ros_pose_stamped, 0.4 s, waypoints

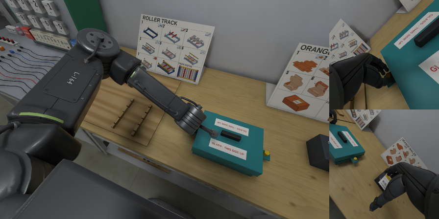R 356 -423 243, 0 0 -100, 97 25 0, 81, tips 13 -10 103, 18 89 104, 3 90 105, -11 90 102, -24 88 86. L 459 37 71, 0 -1 -100, -100 1 0, 15, tips 13 -26 104, 20 -54 106, 5 -52 105, -8 -34 53, -18 -34 47. Base. Head 23 52. Camera 122 28 585, 56 24 -79, 39 -92 0
right_pose: {position: {x: 0.3562, y: -0.4230, z: 0.2427}, orientation: {x: 0.610, y: 0.792, z: 0.000, w: 0.000}}
right_gripper: {position: 0.0806}
right_thumb: {thumb_x: 0.0125, thumb_y: -0.0104, thumb_z: 0.1033}
right_index: {index_x: 0.0177, index_y: 0.0890, index_z: 0.1043}
right_middle: {middle_x: 0.0033, middle_y: 0.0896, middle_z: 0.1053}
right_ring: {ring_x: -0.0105, ring_y: 0.0899, ring_z: 0.1022}
right_little: {little_x: -0.0237, little_y: 0.0878, little_z: 0.0858}
left_pose: {position: {x: 0.4590, y: 0.0372, z: 0.0715}, orientation: {x: 0.702, y: -0.712, z: 0.003, w: 0.001}}
left_gripper: {position: 0.0145}
left_thumb: {thumb_x: 0.0127, thumb_y: -0.0259, thumb_z: 0.1045}
left_index: {index_x: 0.0201, index_y: -0.0537, index_z: 0.1057}
left_middle: {middle_x: 0.0052, middle_y: -0.0523, middle_z: 0.1047}
left_ring: {ring_x: -0.0079, ring_y: -0.0344, ring_z: 0.0527}
left_little: {little_x: -0.0183, little_y: -0.0336, little_z: 0.0475}
base: {forward: 0.0000, left: 0.0000, turn_left: 0.000}
head: {pan: 0.399, tilt: 0.909}

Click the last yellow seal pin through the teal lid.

right_pose: {position: {x: 0.3560, y: -0.4231, z: 0.2427}, orientation: {x: 0.610, y: 0.792, z: 0.000, w: 0.001}}
left_pose: {position: {x: 0.4591, y: 0.0372, z: 0.1440}, orientation: {x: 0.651, y: -0.759, z: 0.001, w: 0.001}}
left_gripper: {position: 0.0462}
left_thumb: {thumb_x: 0.0126, thumb_y: -0.0082, thumb_z: 0.1045}
left_index: {index_x: 0.0201, index_y: -0.0712, index_z: 0.1058}
left_middle: {middle_x: 0.0052, middle_y: -0.0709, middle_z: 0.1050}
left_ring: {ring_x: -0.0080, ring_y: -0.0344, ring_z: 0.0547}
left_little: {little_x: -0.0183, little_y: -0.0336, little_z: 0.0485}
base: {forward: 0.0000, left: 0.0001, turn_left: 0.000}
